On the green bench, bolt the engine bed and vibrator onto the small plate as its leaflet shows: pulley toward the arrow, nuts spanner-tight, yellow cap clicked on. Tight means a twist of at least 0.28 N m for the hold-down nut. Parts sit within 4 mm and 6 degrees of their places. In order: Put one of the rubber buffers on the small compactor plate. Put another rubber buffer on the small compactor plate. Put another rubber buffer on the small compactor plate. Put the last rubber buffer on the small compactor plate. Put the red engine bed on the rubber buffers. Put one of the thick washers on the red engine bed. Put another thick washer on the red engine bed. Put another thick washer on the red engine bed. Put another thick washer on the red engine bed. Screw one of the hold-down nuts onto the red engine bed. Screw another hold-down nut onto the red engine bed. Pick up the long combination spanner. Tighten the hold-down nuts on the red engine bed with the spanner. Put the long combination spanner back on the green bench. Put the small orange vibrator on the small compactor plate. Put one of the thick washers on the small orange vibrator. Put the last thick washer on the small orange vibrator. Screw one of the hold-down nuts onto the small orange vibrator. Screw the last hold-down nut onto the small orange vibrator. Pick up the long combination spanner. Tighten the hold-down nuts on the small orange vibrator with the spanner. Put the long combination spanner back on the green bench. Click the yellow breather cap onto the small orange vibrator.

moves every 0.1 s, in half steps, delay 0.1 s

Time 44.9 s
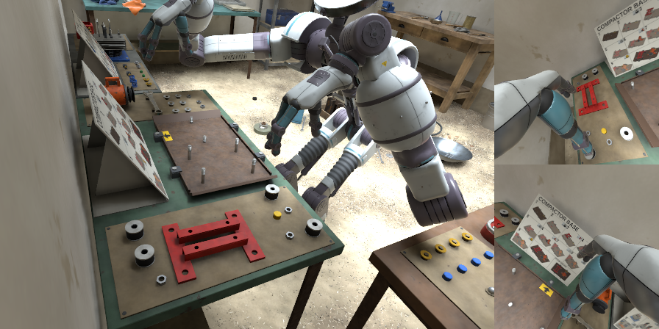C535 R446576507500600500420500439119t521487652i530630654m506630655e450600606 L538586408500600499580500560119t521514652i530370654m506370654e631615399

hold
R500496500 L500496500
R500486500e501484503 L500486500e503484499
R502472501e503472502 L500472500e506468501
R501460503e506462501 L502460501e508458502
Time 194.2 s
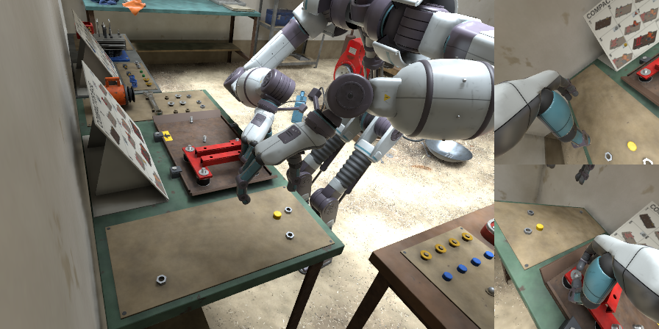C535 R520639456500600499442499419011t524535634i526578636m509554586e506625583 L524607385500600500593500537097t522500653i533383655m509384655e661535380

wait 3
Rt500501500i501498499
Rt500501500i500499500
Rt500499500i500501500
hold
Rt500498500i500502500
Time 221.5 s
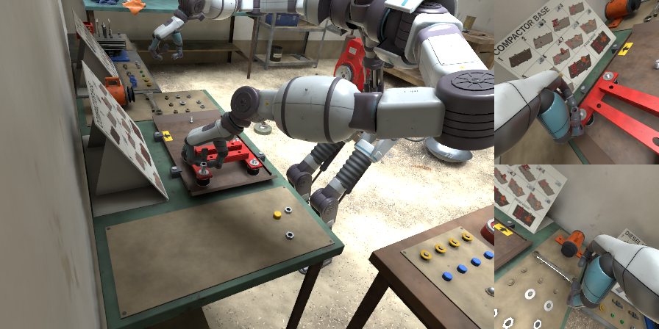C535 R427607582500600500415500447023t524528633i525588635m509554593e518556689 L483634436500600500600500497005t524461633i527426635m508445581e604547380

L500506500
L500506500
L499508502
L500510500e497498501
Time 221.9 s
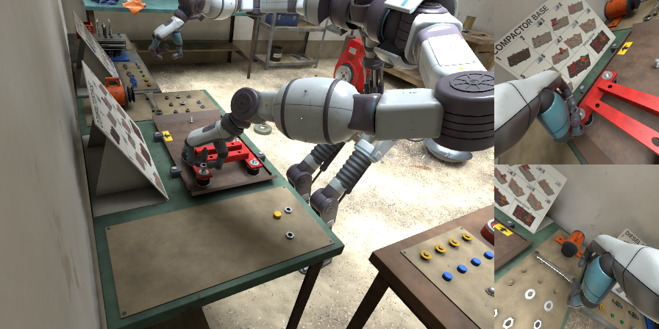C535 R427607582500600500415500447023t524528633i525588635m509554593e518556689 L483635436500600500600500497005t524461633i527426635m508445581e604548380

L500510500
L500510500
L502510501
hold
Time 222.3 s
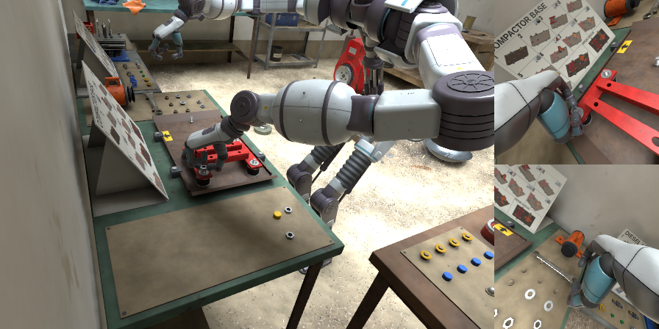C535 R427607582500600500415500447023t524528633i525588635m509554593e518556689 L483637436500600500600500497005t524461633i527426635m508445581e603548380

hold
Lt501498499
Lt500499500i500501500
Lt500501500i500499500
hold
L500502500t500502500i500499500
Li500499500
Lt500504500i499497500
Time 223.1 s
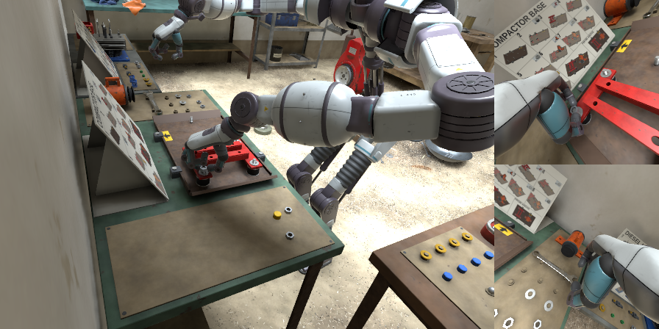C535 R427607582500600500415500447023t524528633i525588635m509554593e518556689 L483638436500600500600500497007t524462633i527424635m508445581e603548380

Lt500503500
Lt500501500i499496500m500500503
Lt501499500i500498500m500501507
L499500493m500501509
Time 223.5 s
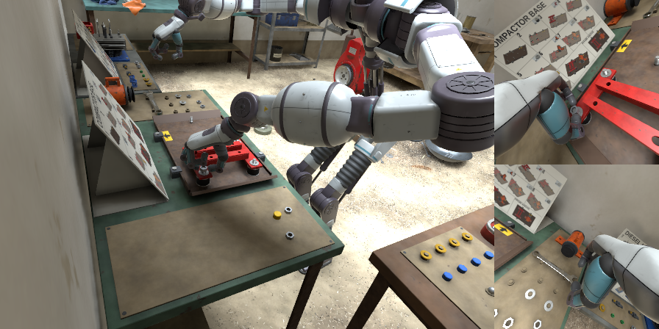C535 R427607582500600500415500447023t524528633i525588635m509554593e518556689 L483638436500600500600500497012t523465633i526420635m508445583e603548380

L501502473m500500507
L507504467m500499505
L522502498
L526502535m500500502
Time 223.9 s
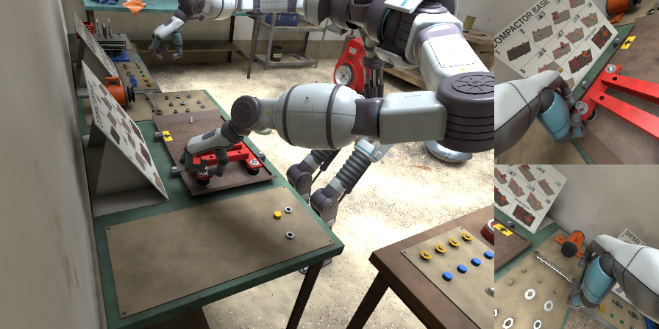C535 R427607582500600500415500447023t524528633i525588635m509554593e518556689 L484638432500600500600500497011t524464633i526420635m508446591e605548380

L501500551e479504504
L478502547
L463500504i501505498
L469500466i500501499
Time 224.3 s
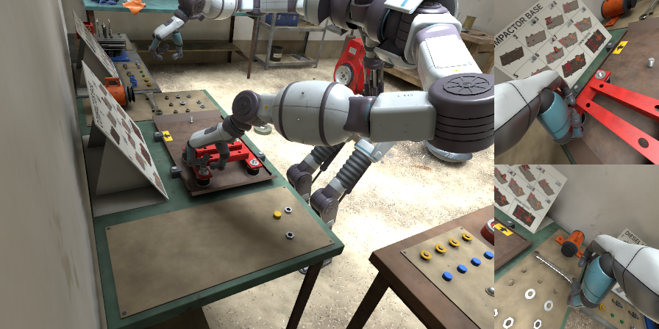C535 R427607583500600500415500447023t524528633i525588635m509554593e518556689 L483639440500600500600500497011t524464633i526419636m508446593e602549380

L497500448
L525500452t496497499
L534500489t495495499
L530502533t499498500e510502499
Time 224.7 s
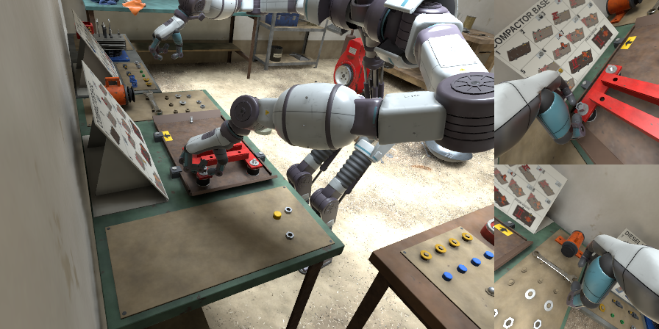C535 R427606582500600500415500447023t524528633i525588635m509554593e518556689 L484638432500600500600500497011t524465633i526420635m508446593e605548380

L500500553e476504505
L477502549t501501500e457506510
L464500507i501505499
L469498466i500501500
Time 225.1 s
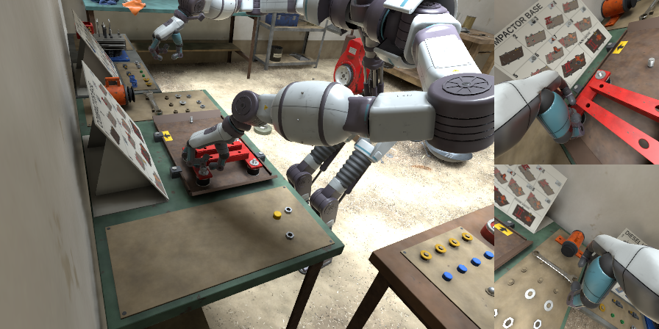C535 R427607583500600500415500447023t524528633i525588635m509554593e518556689 L484639440500600500600500497010t524463633i526419635m508446593e602549380

L500502447
L525502452t496497499
L534502489t494495498
L530502533t499498499e514498496
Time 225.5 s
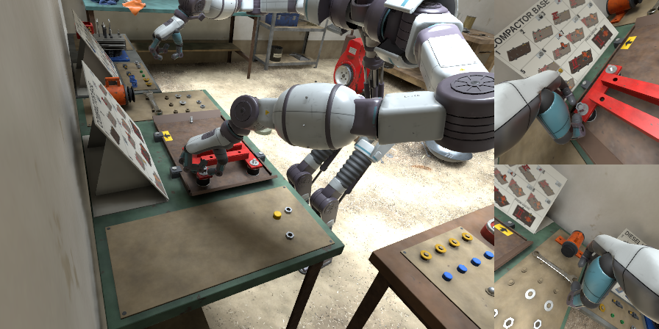C535 R427606582500600500415500447023t524528633i525588635m509554593e518556689 L484638432500600500600500497011t524465633i526420635m508446593e605548380

L501498551
L477500549t501501501
L464500507i501505499
L470500464i500501500
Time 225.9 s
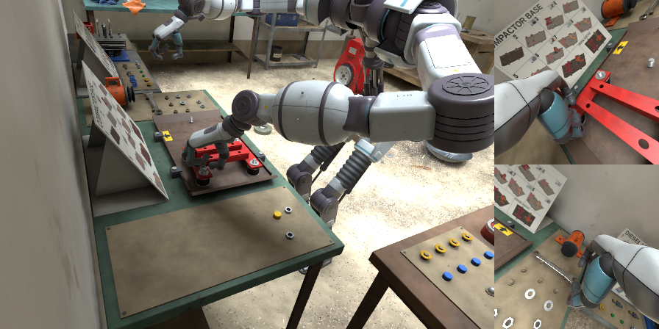C535 R427607583500600500415500447023t524528633i525588635m509554593e518556689 L484638440500600500600500497010t524463633i526419635m508446593e602549380

L500500447
L525500452t496496499
L535502490e532492493
L530504533
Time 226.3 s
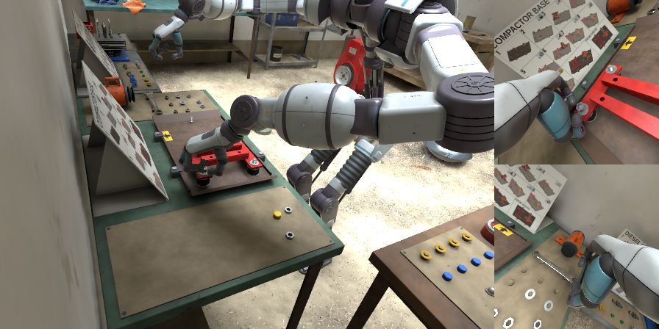C535 R427606582500600500415500447023t524528633i525588635m509554593e518556689 L484638432500600500600500497011t524464634i526420635m508446593e605548380

L500500553
L477502549
L465500505i501505498
L469498466i500501500
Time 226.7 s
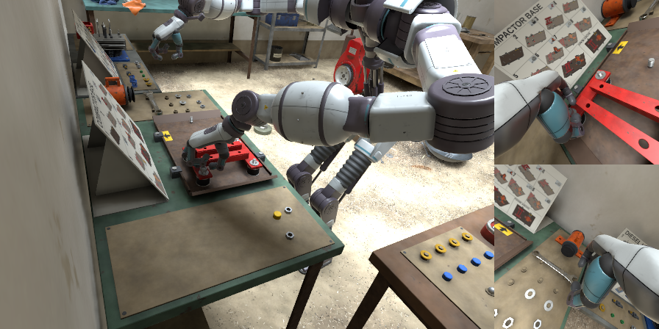C535 R427607583500600500415500447023t524528633i525588635m509554593e518556689 L483638440500600500600500497010t524463633i526420635m508446593e602550380

L499500449
L523500451e538486489
L534502489e532494493
L530502533e513502498
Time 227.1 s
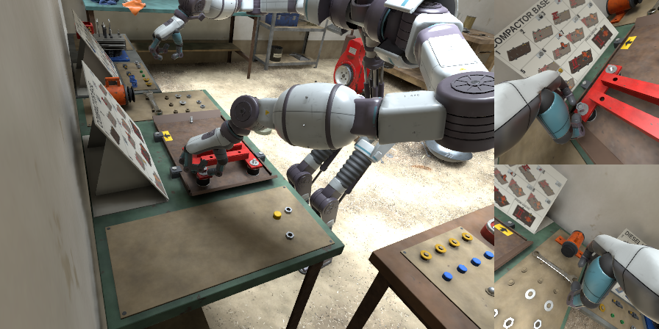C535 R427606582500600500415500447023t524528633i525588635m509554593e518556689 L484638432499600500600501497011t524464633i526420636m508446593e605548380

L503500552
L477502549
L464502507i501505498
L469500466i500501499
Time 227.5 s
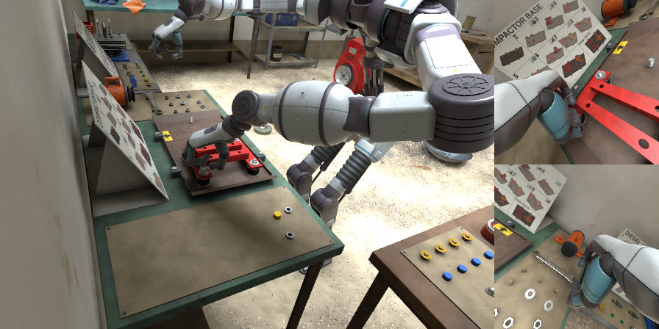C535 R427607583500600500415500447023t524528633i525588635m509554593e518556689 L483639440500600500600500497010t524463633i526420636m508446593e602550380

L500500447
L519500451e533488491
L515500490e514492496
L505502528
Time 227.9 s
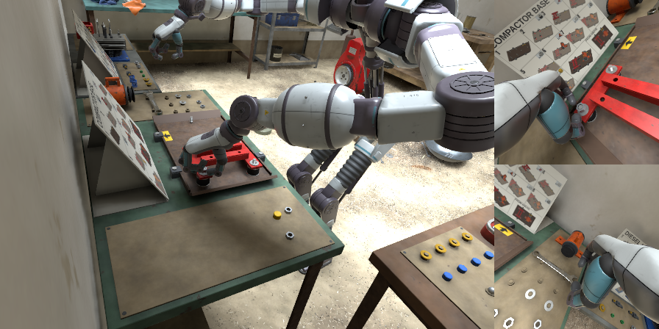C535 R427606582500600500415500447023t524528633i525588635m509554593e518556689 L483638432499600500600501497011t524464633i526420635m508446593e605548380

L500500528
hold
hold
hold
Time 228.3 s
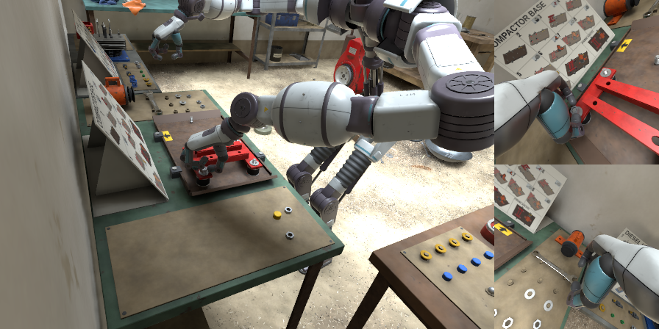C535 R427607583500600500415500447023t524528633i525588635m509554593e518556689 L483638436500600500600500497010t524463633i526420635m508446593e604549380

hold
L498500478
L502500464
L517500491
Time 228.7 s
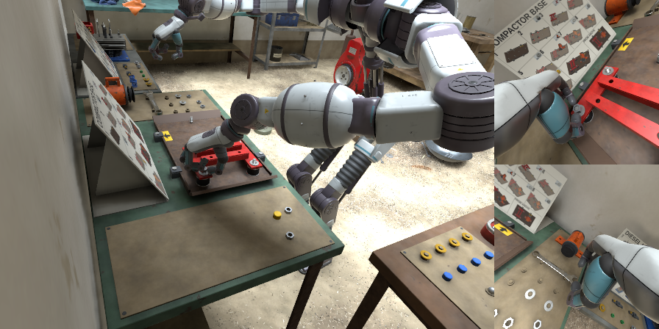C535 R427607582500600500415500447023t524528633i525588635m509554593e518556689 L483638433500600500600500497010t524463633i526420635m508446593e604548380

L527502529
L509500549t501500500e484506505
L482502552e457506510
L466502515i501506498e463502509
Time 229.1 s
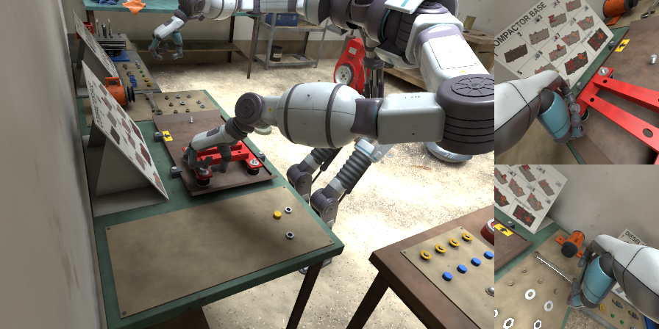C535 R427607582500600500415500447023t524528633i525588635m509554593e518556689 L485638439500600500600500497011t524463633i526417636m508446593e605549380

L463500472i500502500e479494504
L492498449i500500501
L521500447t497497499i500499500
L533502477t494495498
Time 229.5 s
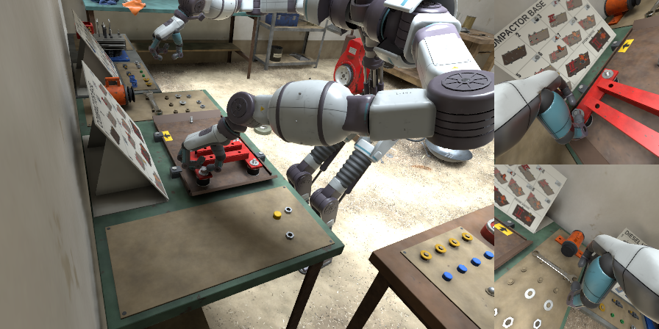C535 R427607583500600500415500447023t524528633i525588635m509554593e518556689 L482638434500600499600500497013t527466634i526420636m508446593e601548381

L534504526t498498499
L508500551
L481500554t501501500i501504499e457506510
L467502518i501506499e457500510
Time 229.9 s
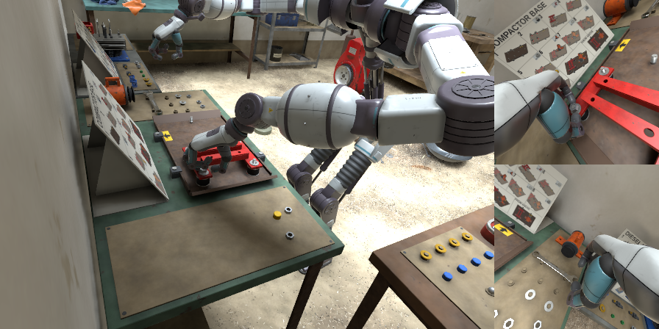C535 R427607582500600500415500447023t524528633i525588635m509554593e518556689 L485638438500600500600500497011t523463633i526417636m508446593e606549380

L465498473i500502500e479492504
L492500449e512488495
L521500447t497497500
L533502477t494495499
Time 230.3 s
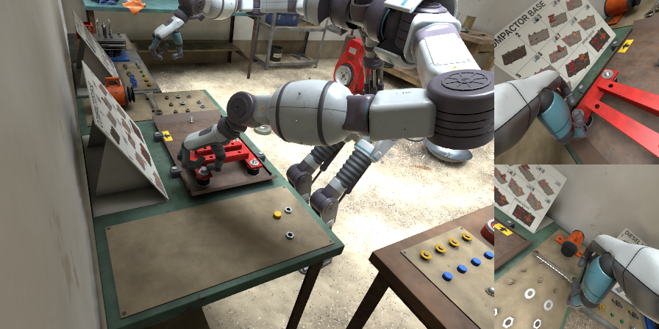C535 R427607583500600500415500447023t524528633i525588635m509554593e518556689 L481638436500600500600500497014t530467634i526420635m508446593e601548381

L534502526t498498499
L508502551t499500500
L481502554
L467502518i501506498e460500510
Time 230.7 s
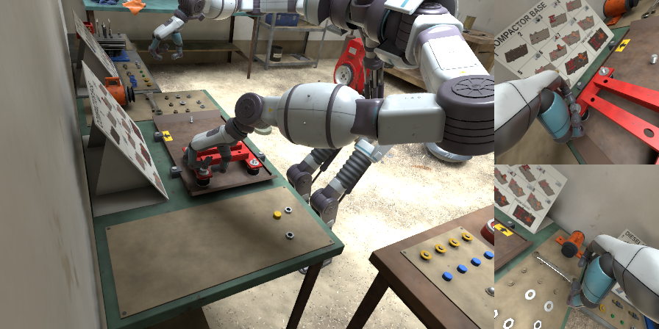C535 R427607582500600500415500447023t524528633i525588635m509554593e518556689 L485639438500600500600500497011t524463633i526418636m508446593e606549380

L465498473i500501500e476488505
L492500449
L522502446
L533502477t495495498
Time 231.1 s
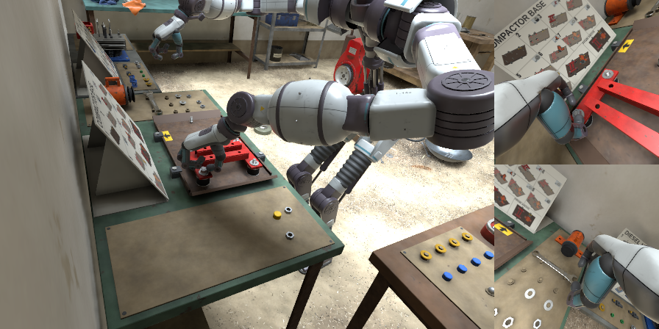C535 R427607583500600500415500447023t524528633i525588635m509554593e518556689 L482638434500600499600500497013t526467634i526420635m508446593e601548381

L534502526
L507500552t500499500e484506505
L480502555
L467502518i501506498
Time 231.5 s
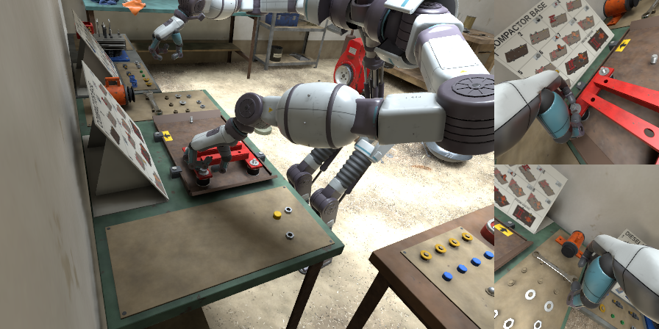C535 R427607582500600500415500447023t524528633i525588635m509554593e518556689 L485638438500600500600500497011t524463633i525417636m508446593e606549380

L466500471i500501499
L493500448
L522502446t497497499
L532502479t495495498e534494492
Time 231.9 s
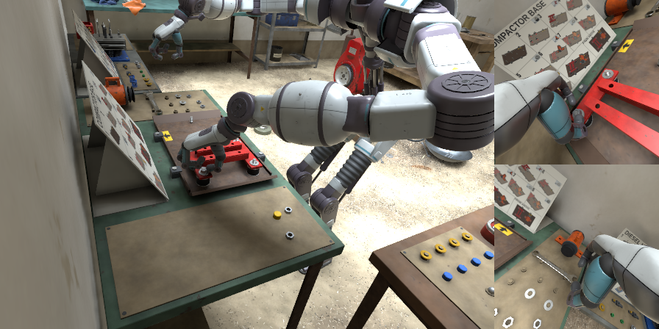C535 R427607583500600500415500447023t524528633i525588635m509554593e518556689 L482638434500600499600500497013t526466635i526420635m508446593e602549381

L533502528e515498497
L508498551t500500499e484504505
L481500554t501501500
L465502517i501506498
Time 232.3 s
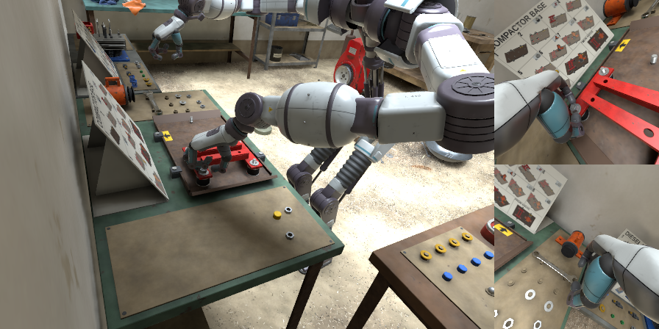C535 R427607582500600500415500447023t524528633i525588635m509554593e518556689 L485638438500600500600500497011t524463633i526417636m508446593e605548380

L464500470i500502500
L493500448
L521502447t496497499i500499500
L535502478t493495498e537492491
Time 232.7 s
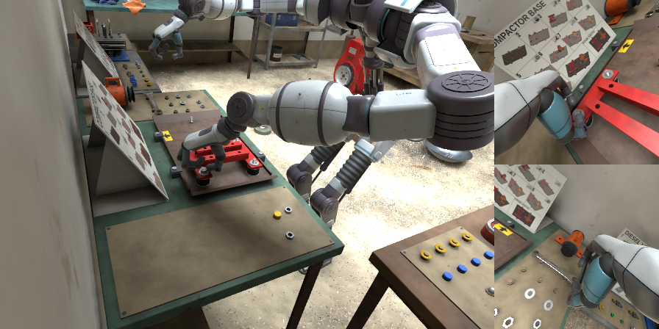C535 R427607583500600500415500447023t524528633i525588635m509554593e518556689 L482638434500600499600500497013t527467634i526420635m508446593e602549381

L535504527
L508500551t500499500
L483502555i501504499
L481502517i501506499
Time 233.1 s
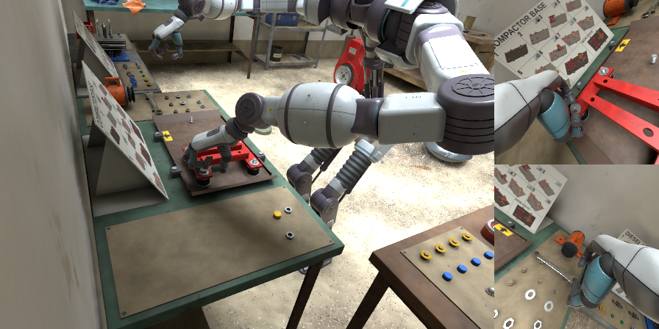C535 R427607582500600500415500447023t524528633i525588635m509554593e518556689 L485638439499600500600501497011t524463633i526417635m508446593e606549380

L490500474t500501500i500502500
L500500468
hold
hold
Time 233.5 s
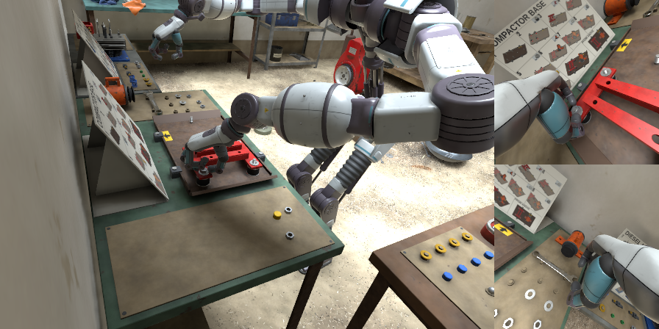C535 R427607582500600500415500447023t524528633i525588635m509554593e518556689 L484639436500600500600500497010t524464633i526420635m508446593e604549380

hold
hold
hold
L499500477e504490497
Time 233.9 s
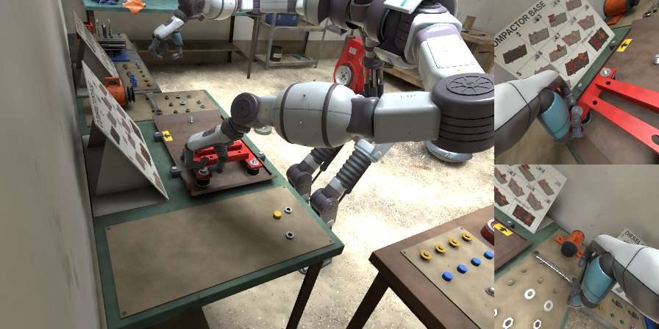C535 R427607583500600500415500447023t524528633i525588635m509554593e518556689 L483638436500600500600500497011t524464633i526420635m508446593e604549380

L502500464e512486495
L517498491
L527500529
L507500548
